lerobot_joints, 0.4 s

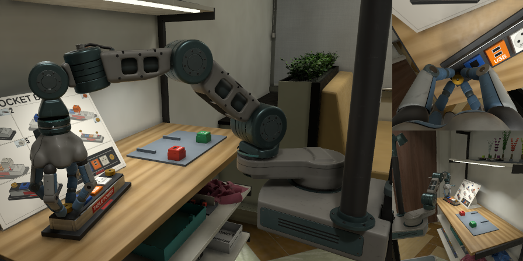R joints -34 -28 42 59 1 78 -154, 436 521 66, 0 0 -100, -82 -57 0, 26, tips 0 -22 157, 23 0 157, 0 23 157, -22 0 158. Torso joints 516. Base. Camera -159 871 392, 56 -78 -26, -82 -58 -2
{"j1.pos": -33.6, "j2.pos": -27.5, "j3.pos": 42.0, "j4.pos": 59.5, "j5.pos": 0.7, "j6.pos": 78.4, "j7.pos": -154.0, "grip.pos": 16, "thumb_x.pos": 0.0, "thumb_y.pos": -22.0, "thumb_z.pos": 157.3, "index_x.pos": 22.5, "index_y.pos": 0.0, "index_z.pos": 157.3, "middle_x.pos": 0.0, "middle_y.pos": 22.8, "middle_z.pos": 157.1, "ring_x.pos": -22.2, "ring_y.pos": 0.0, "ring_z.pos": 157.6, "t1.pos": 516.3, "forward.pos": 0.0, "left.pos": 0.0, "turn_left.pos": 0.0}

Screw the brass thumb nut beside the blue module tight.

{"j1.pos": -37.9, "j2.pos": -21.9, "j3.pos": 40.7, "j4.pos": 61.6, "j5.pos": 0.6, "j6.pos": 77.7, "j7.pos": -107.5, "grip.pos": 4, "thumb_x.pos": 0.0, "thumb_y.pos": -14.0, "thumb_z.pos": 153.3, "index_x.pos": 9.5, "index_y.pos": 0.0, "index_z.pos": 151.4, "middle_x.pos": 0.0, "middle_y.pos": 10.8, "middle_z.pos": 151.1, "ring_x.pos": -8.5, "ring_y.pos": 0.0, "ring_z.pos": 150.7, "t1.pos": 516.3, "forward.pos": 0.2, "left.pos": 0.0, "turn_left.pos": 0.0}
